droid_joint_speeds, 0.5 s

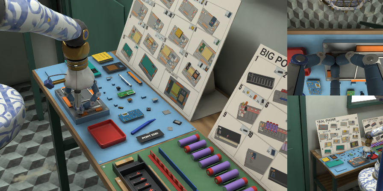R joints -98 -51 -101 132 -64 57 -21, 372 -107 34, 0 0 -100, 51 86 1, 4, tips 0 -10 133, 9 5 133, -9 5 132. Torso joints 480. Base. Camera 40 -1073 717, 42 74 -53, 87 -49 0

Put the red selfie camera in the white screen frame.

[-0.02, -0.01, -0.03, 0.00, -0.03, -0.01, 0.01, 1.00, 0.000, 0.000, 0.000, 0.000, 0.000, 0.000, 0.000, 0.000, 0.000, 0.000, 0.000, 0.000, 0.000]
